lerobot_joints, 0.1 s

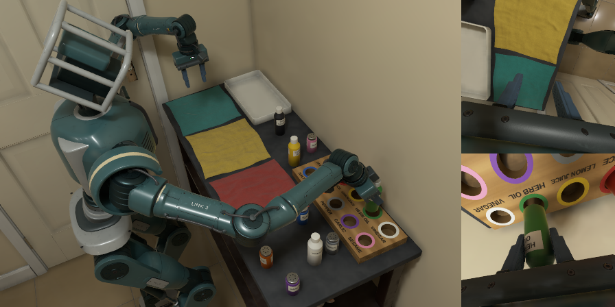R joints 71 42 -66 61 -121 64 -154, 687 -371 908, 53 -7 -85, 12 99 0, 38. L joints 107 61 -86 119 -74 102 -30, 373 246 1056, 1 -1 -100, -100 -1 -1, 50. Torso joints 369. Base. Camera 89 -1001 1897, 21 69 -69, 92 -38 -11
{"right_j1.pos": 71.3, "right_j2.pos": 41.6, "right_j3.pos": -65.6, "right_j4.pos": 61.1, "right_j5.pos": -121.3, "right_j6.pos": 63.8, "right_j7.pos": -154.3, "right_grip.pos": 35, "left_j1.pos": 107.4, "left_j2.pos": 61.3, "left_j3.pos": -86.2, "left_j4.pos": 119.4, "left_j5.pos": -73.6, "left_j6.pos": 101.6, "left_j7.pos": -29.5, "left_grip.pos": 46, "t1.pos": 369.0, "forward.pos": 0.0, "left.pos": 0.0, "turn_left.pos": 0.0}

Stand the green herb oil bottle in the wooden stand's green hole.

{"right_j1.pos": 70.7, "right_j2.pos": 40.5, "right_j3.pos": -65.8, "right_j4.pos": 58.9, "right_j5.pos": -121.6, "right_j6.pos": 62.1, "right_j7.pos": -155.0, "right_grip.pos": 32, "left_j1.pos": 107.4, "left_j2.pos": 61.3, "left_j3.pos": -86.2, "left_j4.pos": 119.4, "left_j5.pos": -73.5, "left_j6.pos": 101.6, "left_j7.pos": -29.5, "left_grip.pos": 46, "t1.pos": 369.1, "forward.pos": 0.1, "left.pos": 0.0, "turn_left.pos": 0.0}
